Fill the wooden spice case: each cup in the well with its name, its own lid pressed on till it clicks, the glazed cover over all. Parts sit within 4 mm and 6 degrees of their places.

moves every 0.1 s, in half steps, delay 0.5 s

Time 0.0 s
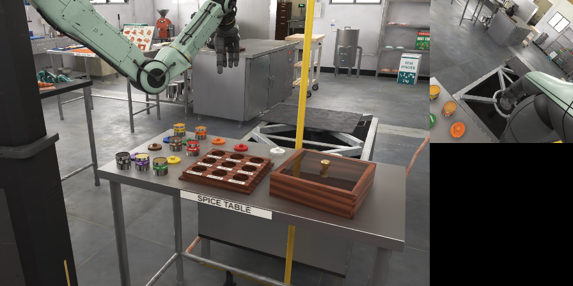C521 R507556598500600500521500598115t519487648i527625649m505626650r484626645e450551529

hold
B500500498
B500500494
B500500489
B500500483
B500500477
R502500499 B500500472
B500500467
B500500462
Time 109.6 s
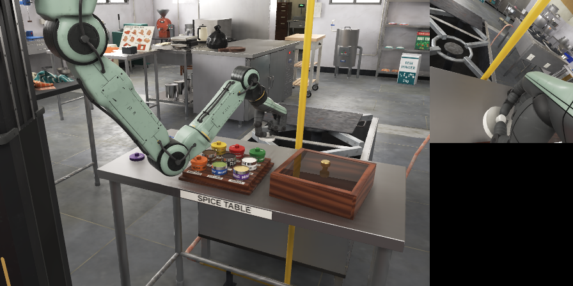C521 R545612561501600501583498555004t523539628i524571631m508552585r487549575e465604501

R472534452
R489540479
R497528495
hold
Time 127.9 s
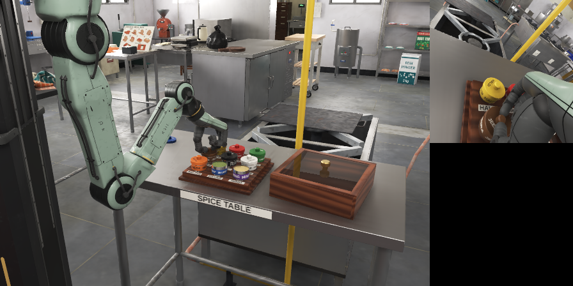C521 R495621551500600500583500555005t522537627i524570629m508552585r487549576e430619480

R442526589i499501500r500500501
R444526589
R444526589
R442526589
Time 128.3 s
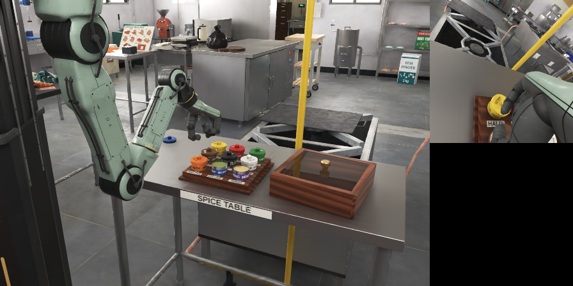C521 R488614563500600500583500555013t522533628i524577630m508552586r487549577e433617490

R442526587
R442526587r500500501
R444524587
R447524586
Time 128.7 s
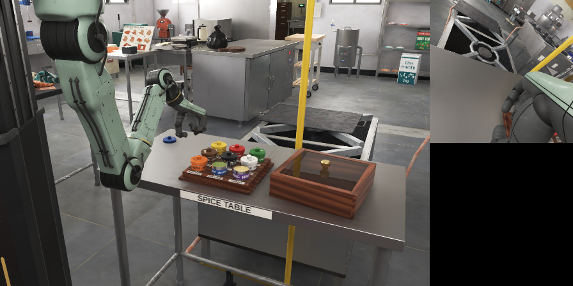C521 R476619583501600499583500555014t522533628i523580630m508552589r487549579e431615499

R454520571
R468514550
R484508525
hold
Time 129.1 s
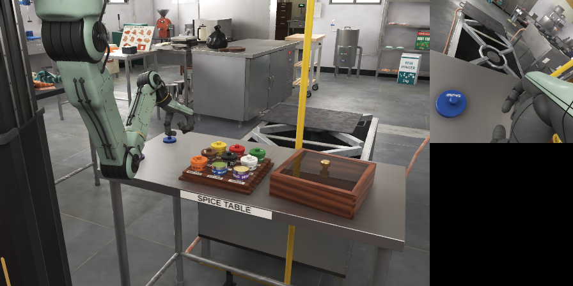C521 R463625602501600499583500555014t522533628i523580630m508552589r487549579e428612510

hold
hold
R502518500t500502500i500499500
R502532500t500505500i501495500
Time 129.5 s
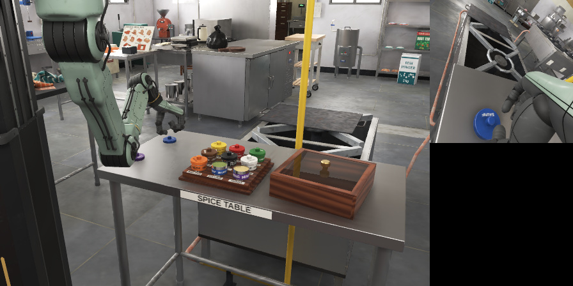C521 R453629618501600499583500555014t522533628i523580630m508552589r487549580e424607520

R502528500
R502516500i500495500
Ri500495500
Rt500501500
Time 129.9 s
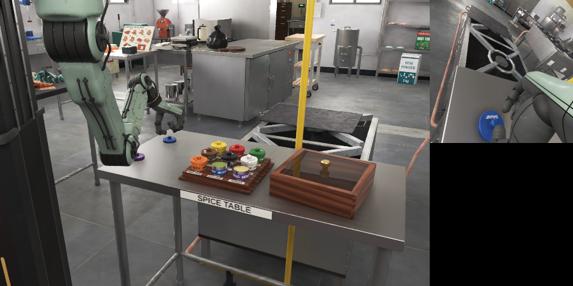C521 R453630619500600500583500555014t522533628i523580630m508552589r487549580e424607520

Rt500502500i501495500
Rt500503500i501495500
Rt500499500i500499500
Rt500500499i500500499m500500498r500500498
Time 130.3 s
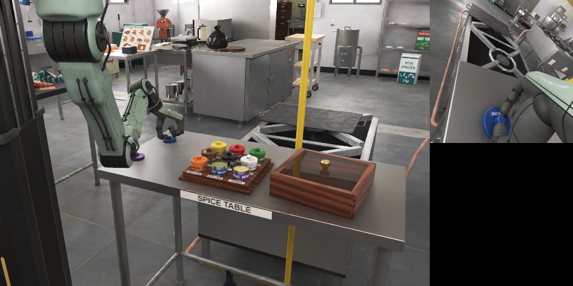C521 R453635619500600500583500555007t522537629i524575630m508552589r487549580e424608518

Rm500500497r500500497
Rt500503499i500498499m500500497r500500497
R500498498m500500498r500500498
R500490498r500500498
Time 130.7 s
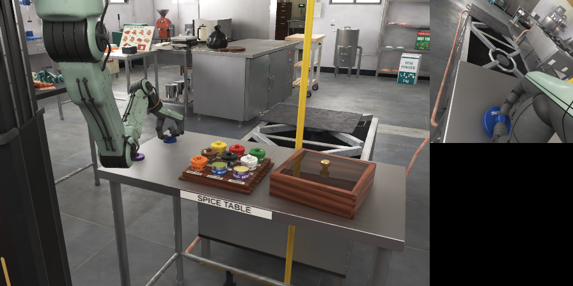C521 R453635619500600500583500555004t522538629i524570631m508552589r487549580e424608518

R501462494m500500499
R507436487
R521430462m500500499
R536438437
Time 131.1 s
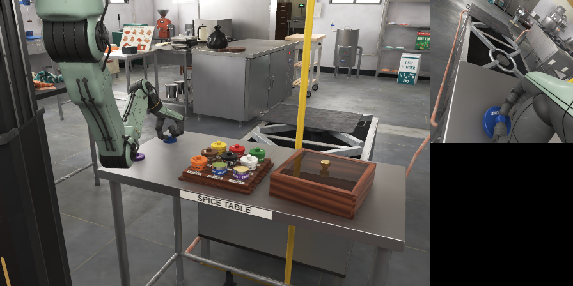C521 R453635619500600500583500555004t522538628i524570630m508552587r487549577e424608518

R546458420
R552474412
R553486408
R552488410
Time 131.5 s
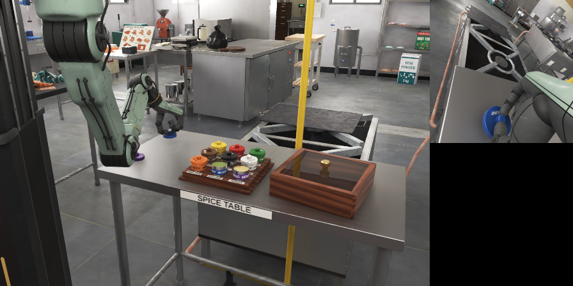C521 R454627618500600501583499555004t522539628i524570630m508552585r487549575e425607519

R553490408
R553490408
R553490408
R553488408
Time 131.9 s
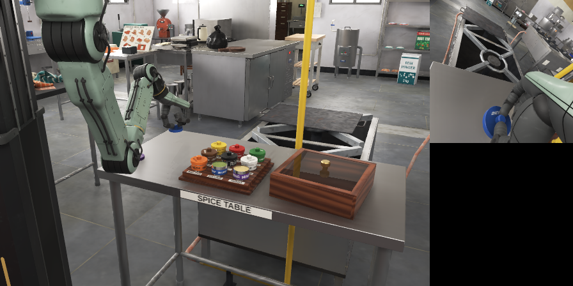C521 R463617601500600501583499555004t522539628i524570630m508552585r487549575e428611512

R552488410
R550490409
R551490407
R552488410
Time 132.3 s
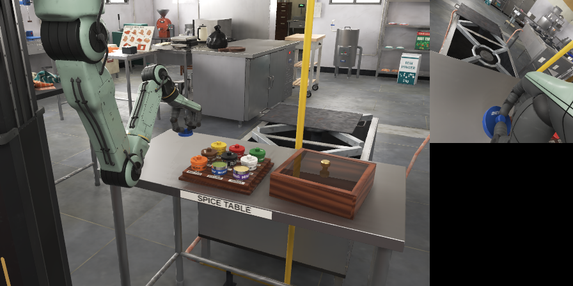C521 R474615581500600501583499555004t522539628i524570630m508552585r487549575e431615500

R552490410
R552492410
R552498410
R549508415
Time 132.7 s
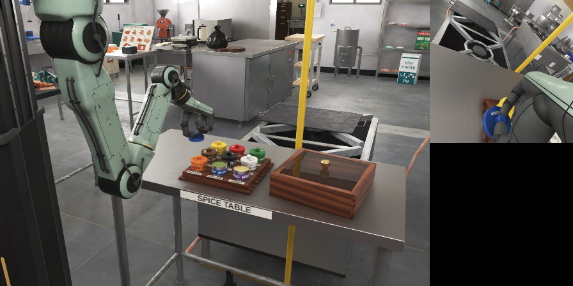C521 R485612561500600501583499556004t522539628i524570630m508552585r487549575e432618489

R535524440
R518534467
R507524487
hold
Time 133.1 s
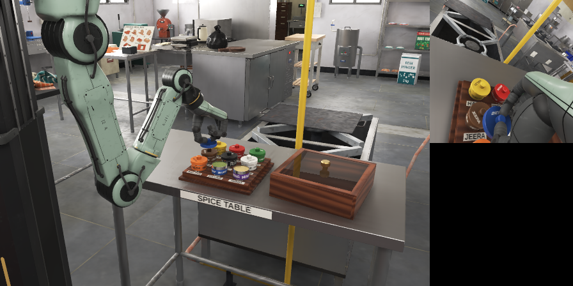C521 R496610540500600501583500556004t522539628i524570630m508552585r487549575e433619482

R500500500
hold
R500502500
R498512500
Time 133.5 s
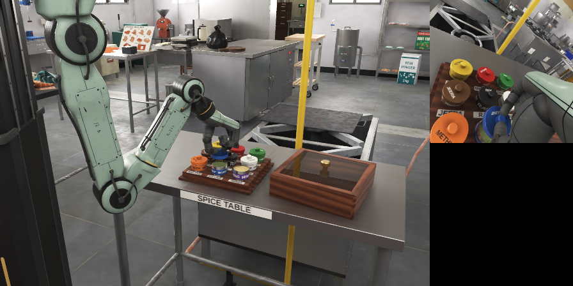C521 R504614526500600501583500556004t522539628i524570630m508552585r487549575e431619476

R497522497
R499524498
R500522500
R500522500
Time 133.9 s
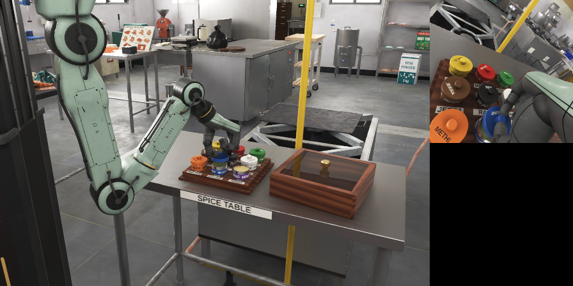C521 R504615526500600500583500555004t522539628i524570630m508552585r487549575e430619475

R500522500
R500522500
R498528500
hold
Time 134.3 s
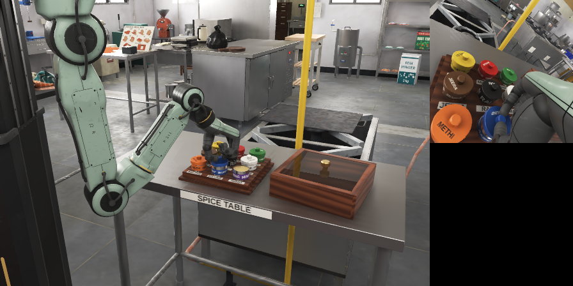C521 R504620526500600500583500555004t522539628i524570630m508552585r487549575e426620473

hold
hold
R500512500t500501501i500499501
R500500500t501500500i500499500
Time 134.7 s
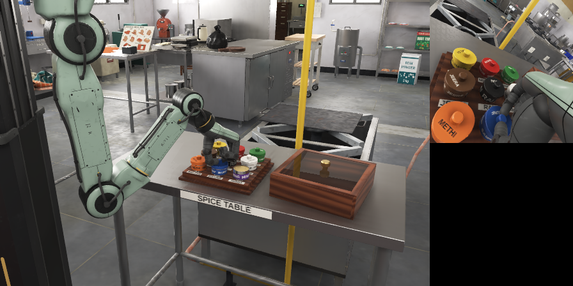C521 R504622526501600501583499555003t522539627i524570629m508552585r487549575e424620472

R500494500t500499500i500501500
R500492500
R499492498t500499499i500502499
Rt500498500
Rt500495500i499505500
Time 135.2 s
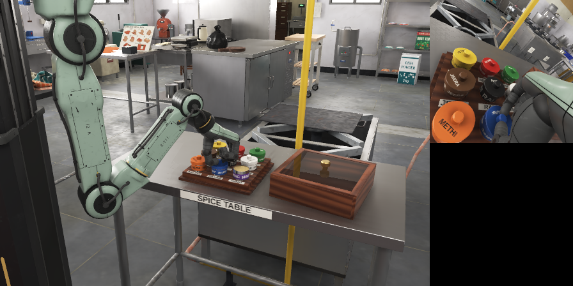C521 R504622526501600501583499555003t522539627i524570629m508552585r487549575e424620471

Rt500496501i499507501m500500502r500500502
Ri499506502m500500503r500500503
R500498500t500499501i499504501r500500503
R500490500m500500503r500500502e502490500
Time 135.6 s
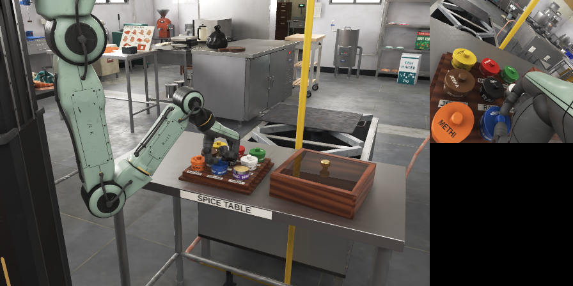C521 R504621526500600500583500555005t522538627i524571629m508552585r487549575e425620472

R500478500e500476500
R500464500r500500501e502464500
R500452500i500500501e507460504
R500452500e507460504
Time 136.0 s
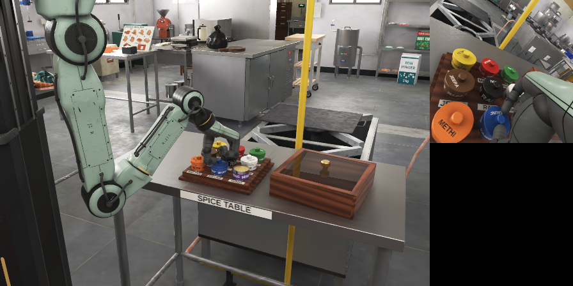C521 R504621526500600500583500555013t522533628i523578629m508552586r487549577e425620472

R500460500e503460503
R500462500e502462500
R500462500e502462500
R500462500e500462500
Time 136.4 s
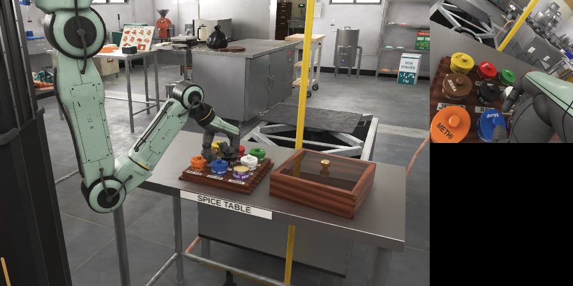C521 R504616526500600500583500555015t522533628i523580630m508552589r487549579e425615472

R500464500e498460500
R500464500e498460500
R500472500e493460496
R500486500e491474494
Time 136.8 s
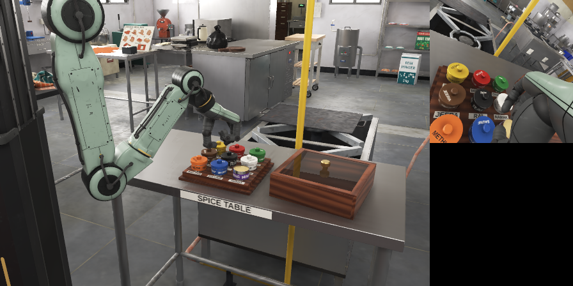C521 R504606526500600500583500555015t522533628i523580631m508552589r487549579e426607473

hold
hold
hold
hold
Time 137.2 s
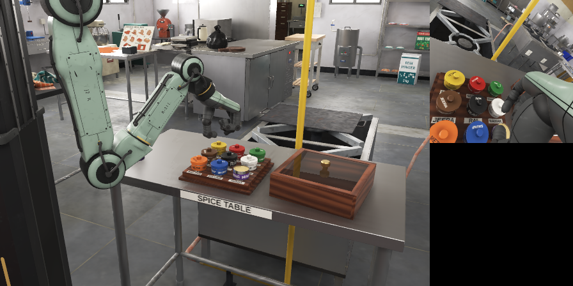C521 R504598526500600500583500555015t522533628i523580631m508552589r487549579e426598473

R469508517
R440520535
R423526545
R420526549
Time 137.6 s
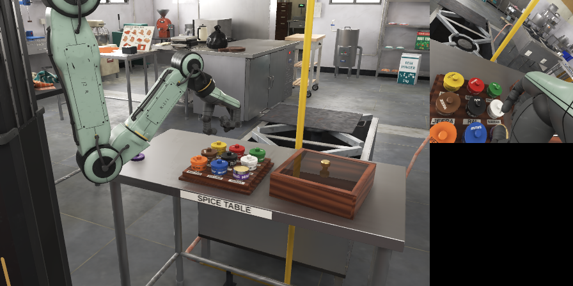C521 R504596526500600500583500555015t522533628i523580631m508552589r487549579e425595472

R421526547
R423526545
R423526545
R423526547
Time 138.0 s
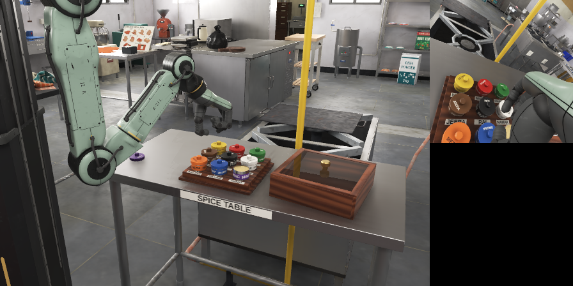C521 R496599531500600500583500555015t522533628i523580631m508552589r487549579e421595470

R423526547
R423526547
R420528549
R418528552
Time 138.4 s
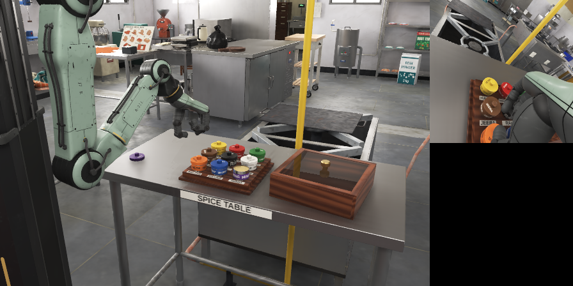C521 R478605542501600500583499555015t522533628i523580631m508552589r487549579e415595462

R413528553
R413530553
R413534553
R416540550
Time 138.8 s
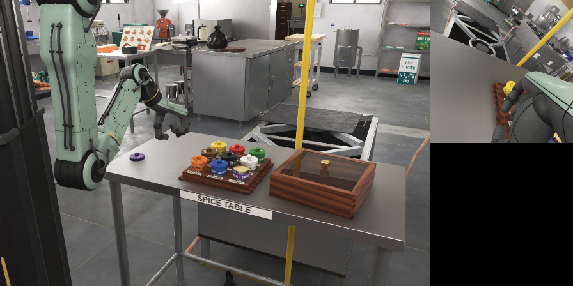C521 R461611553501600500583499555015t522533628i523580631m508552589r487549579e417594459

R423546545
R447548533
R473544518
R490526508
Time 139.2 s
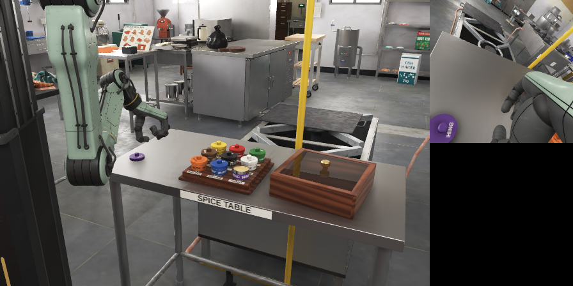C521 R440618566501600500583499555015t522533628i523580631m508552589r487549579e421595467

R498508501
hold
hold
R502518500t500501501i500498500
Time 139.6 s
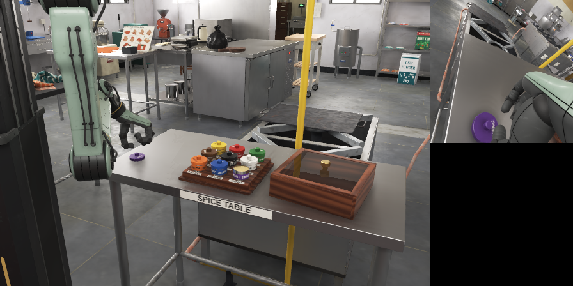C521 R428627573501600500583499555015t522533628i523580631m508552589r487549579e420595472

R502534499t501504501i501495500
R502528499i501495500
R500514500t500504500i500494500
Ri500495500
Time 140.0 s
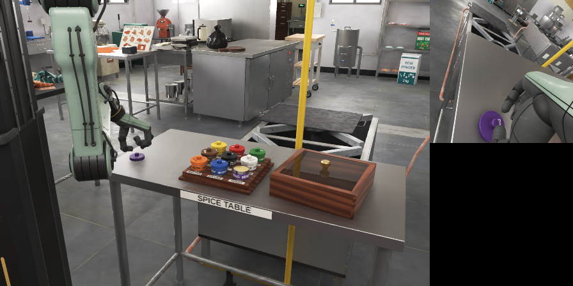C521 R427630574500600500583500555015t522533628i523580631m508552589r487549579e420595472

R500502500t500502500i501495500
Rt500502500i501494500
Rt500503500i501494500
Rt500499499i500499499m500500499
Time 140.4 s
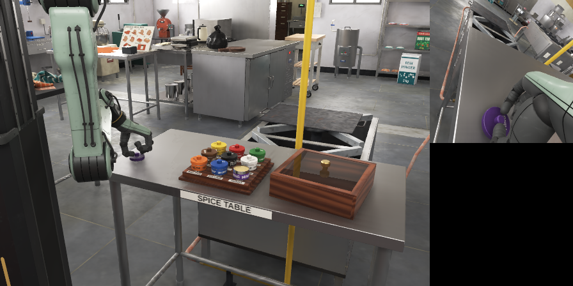C521 R428635574500600500583500555009t523536629i524575631m508552589r487549579e421595471

Rm500500498r500500498
Rm500500497r500500497
Rt500503499i500498499m500500497r500500497
R500496500r500500498
R500488498
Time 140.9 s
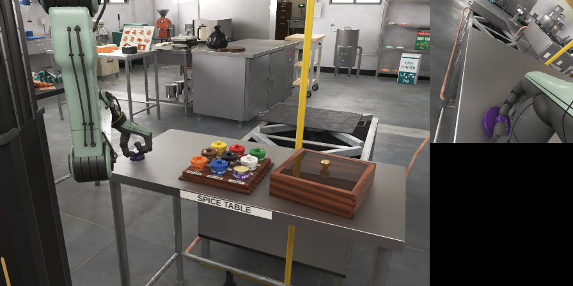C521 R428635574500600500583500555003t522538630i525569632m508552589r487549579e421595471

R505460497m500500499
R516434492
R541428477
R567438462
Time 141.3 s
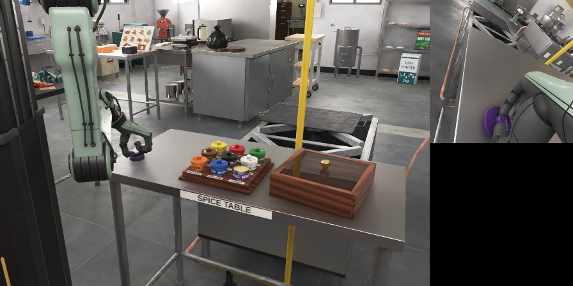C521 R428635574500600500583500555004t522537628i524569631m508552586r487549576e421595470

R583456452
R591472448
R593480446
R591484448
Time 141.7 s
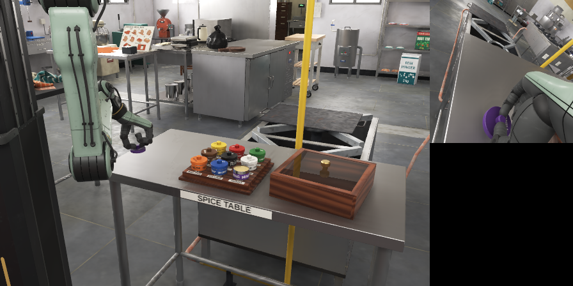C521 R430625572500600500583500556004t522538628i524569631m508552585r487549576e421595471

R586486451
R583488452
R581488454
R581486456
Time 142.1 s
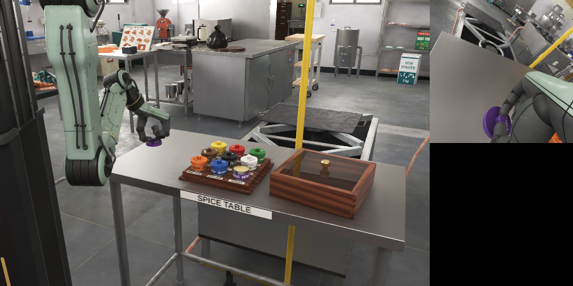C521 R449616561499600500583500556004t522538628i524569631m508552585r487549576e420595464

R579488455
R579488455
R579486455
R581486454
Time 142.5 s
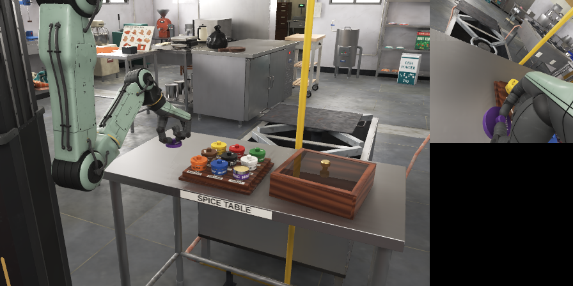C521 R467613550499600500583500556004t522538628i524569631m508552585r487549576e416594458

R585486453
R588486449
R593488448
R593498448
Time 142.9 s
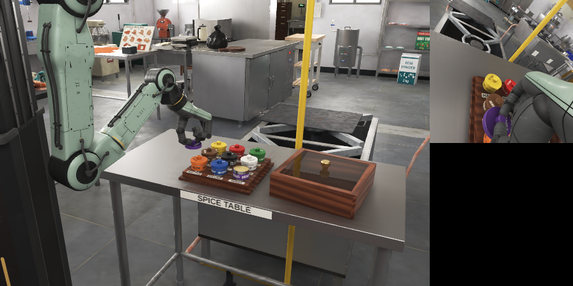C521 R485610540499600500583500556004t522538628i524569631m508552585r487549576e414594461

R591514448
R569530459
R536544478
R512538493
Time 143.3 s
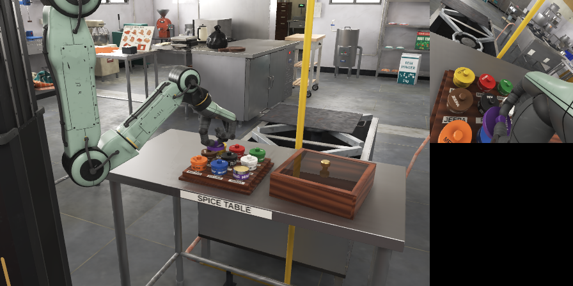C521 R503607528500600501583500556004t522538628i524569631m508552585r487549576e418595468

R500518500
hold
hold
R500502500
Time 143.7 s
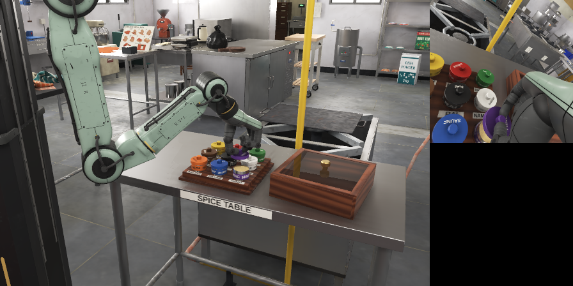C521 R521613518499600500583500556004t522538628i524569631m508552585r487549576e427595472

R498512500
R498524501
R498526501
R498522500
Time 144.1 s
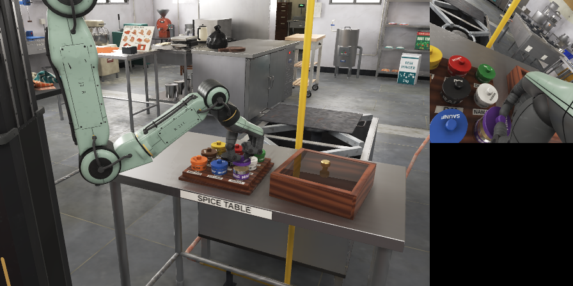C521 R521615518500600500583500555004t522538628i524569631m508552585r487549576e425595471

R500520500
R500520500
R500522500
R498528500
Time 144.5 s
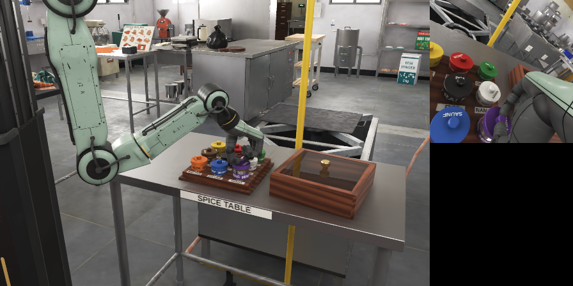C521 R521619518500600500583500555004t522538628i524569631m508552585r487549576e424595471

R498528500
hold
hold
R498514500t500500501i500499501
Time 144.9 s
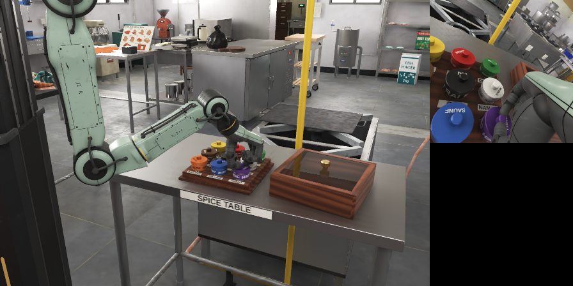C521 R521622518501600500583499555004t522538628i525569630m508552585r487549576e422595470

R498502500t500500501i500500501
R500496500t500499500i500501500
R500488500
R498470500t500498499i500501499
R498456500i500501500
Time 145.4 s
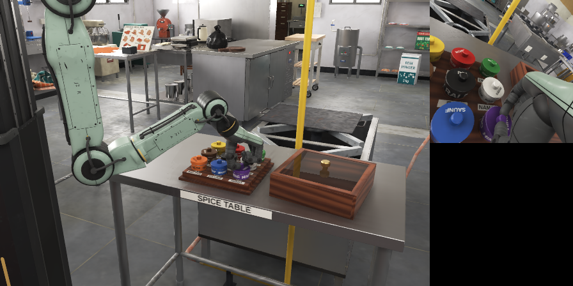C521 R521622518501600501583498555003t522538627i525569629m508552585r487549576e422595470

R500452500t500495501i499508501m500500502r500500502
R502458500t500493502i498511501m500500503r500500503
R502474500t500495501m500500504
Rr500500502
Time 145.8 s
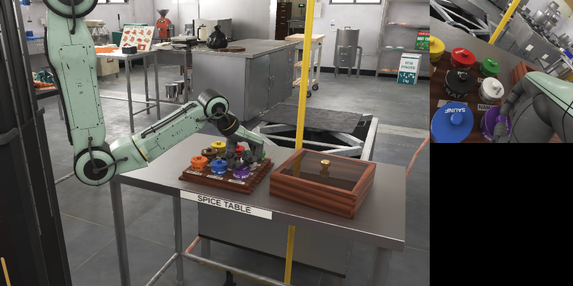C521 R521621518500600500583500555005t522537628i524570629m508552585r487549576e423595470

hold
hold
Ri500501501
Rt501498505i500505507m499500505
